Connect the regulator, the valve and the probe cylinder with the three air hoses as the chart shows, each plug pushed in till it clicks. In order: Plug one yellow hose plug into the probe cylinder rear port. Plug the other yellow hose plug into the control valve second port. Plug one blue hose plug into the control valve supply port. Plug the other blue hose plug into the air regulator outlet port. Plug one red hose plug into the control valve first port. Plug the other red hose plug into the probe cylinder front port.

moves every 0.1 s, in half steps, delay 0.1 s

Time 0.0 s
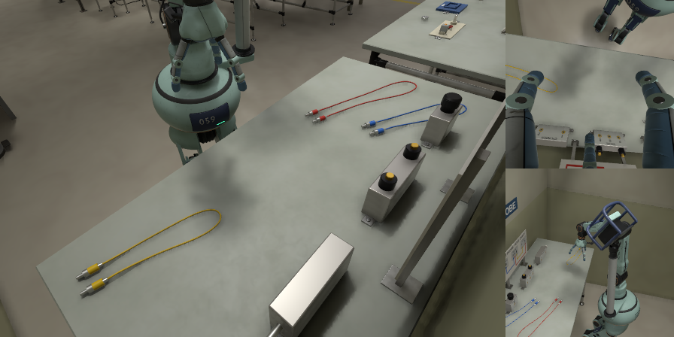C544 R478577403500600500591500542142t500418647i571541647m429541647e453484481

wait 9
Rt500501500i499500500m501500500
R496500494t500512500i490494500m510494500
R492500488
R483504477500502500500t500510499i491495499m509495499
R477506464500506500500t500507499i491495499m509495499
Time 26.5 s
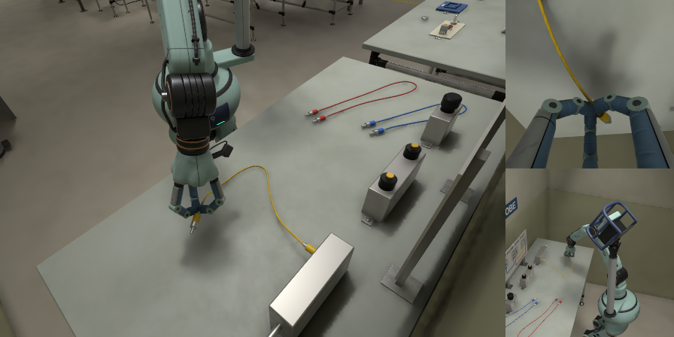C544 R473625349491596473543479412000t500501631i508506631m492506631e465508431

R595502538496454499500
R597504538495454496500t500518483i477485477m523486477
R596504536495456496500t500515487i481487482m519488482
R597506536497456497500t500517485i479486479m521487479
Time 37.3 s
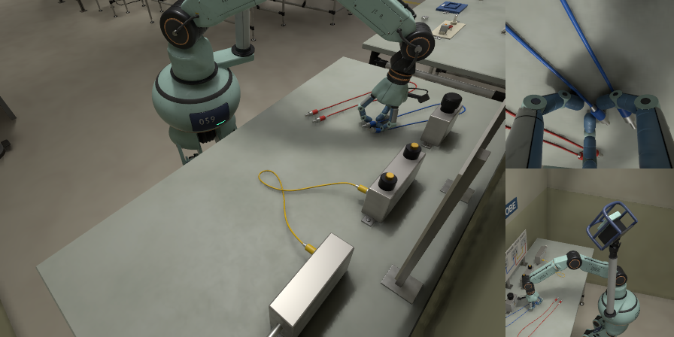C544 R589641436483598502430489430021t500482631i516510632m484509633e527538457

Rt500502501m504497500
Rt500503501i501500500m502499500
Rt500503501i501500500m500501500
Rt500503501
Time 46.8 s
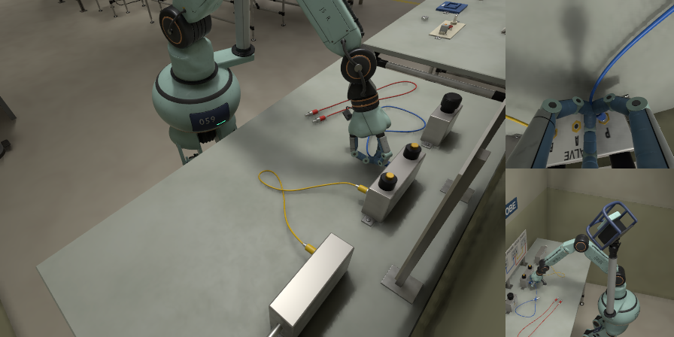C544 R574634387526591468594469487000t500501631i508506631m492505631e504519443

Rt500518484i479487480m522487478
Rt500517484i479487479m523487477
Rt500508490i486491487m515491486
Rt500492498i499498497m502499496
Rt500484501i506502502m494503501
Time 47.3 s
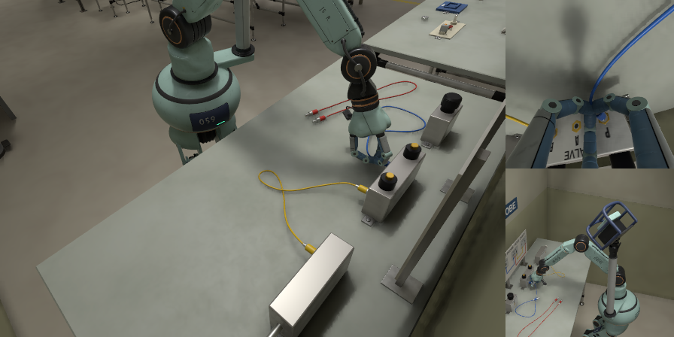C544 R574634387526591468594469487000t500499632i508505631m492505632e504519443

Rt500483501i507505502m494504501
R494500504t500483503i506507503
Rt500494500i505503501m497503501
Rt500501500i501500500
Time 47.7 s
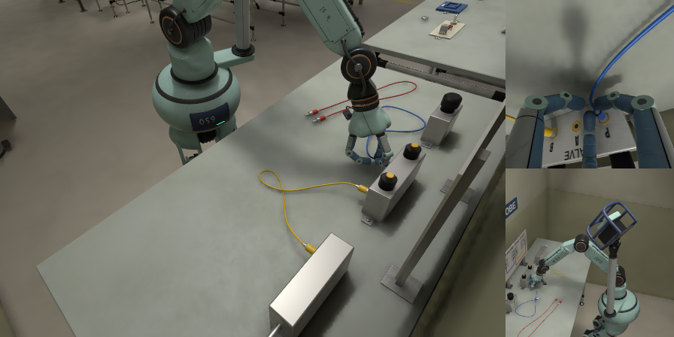C544 R574634388526591468594469487017t500482633i514509633m487507632e504519443

R500500500t500500499i502500500m497502501
R497500501t500499500
R496496505t500496500i503502499m495502500
R493490508i502502500
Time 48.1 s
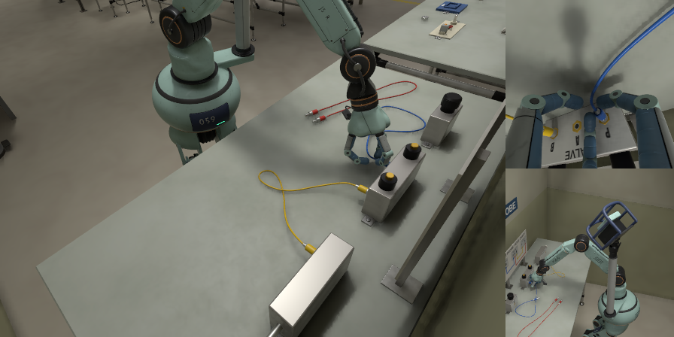C544 R573634388526591468594469487023t500480632i517510633m484510633e503518444

R489484511t500497500i502502500m497502500
R486480514
R481470523
R473454543502506501500
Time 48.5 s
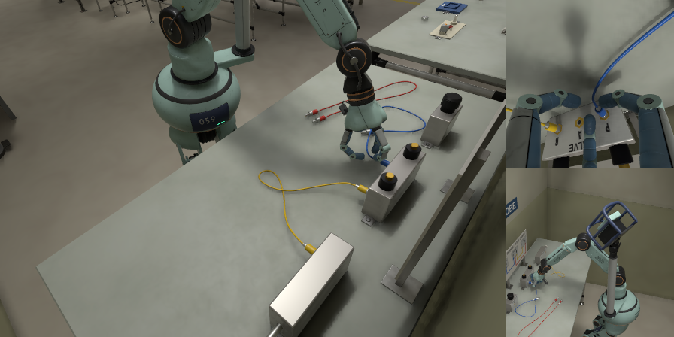C544 R571630391526591468594469487030t500477632i519512633m480512633e500513447

R471442560502518501500
R481448563503538503500
R491460559505556504500
R501474548505566504500
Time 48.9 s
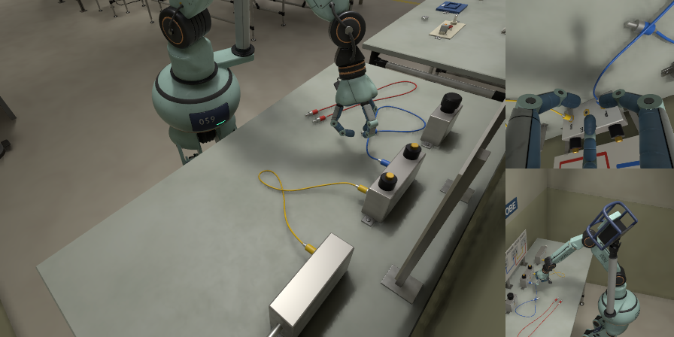C544 R565619403518592465590470468030t500477632i520512633m480512633e496505456

R508484541506568502500
R512490536507568503500
R512492532508568501500
R513496528506568500500
